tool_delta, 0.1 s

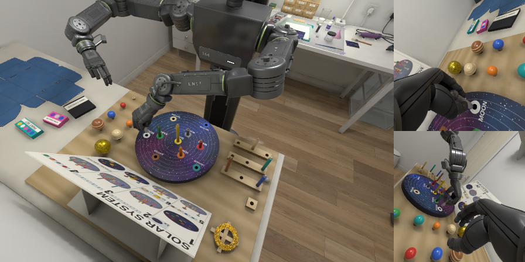R -322 476 602, 19 95 -26, 56 -33 -76, 30, tips 13 18 104, 20 60 105, 5 61 105, -8 34 55, -18 33 50. L -165 556 450, -1 100 0, 90 1 43, 6, tips 12 -29 103, 17 -48 105, 4 -48 105, -8 -33 56, -18 -33 50. Base. Camera 1488, 5 79 61, 100 -6 0

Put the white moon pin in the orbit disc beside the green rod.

R500500500t500500500i501500501m500500500r500500500l500500501 L500500506500500500494t500494501i500500500m500503499r500500500l500500500 B500500500
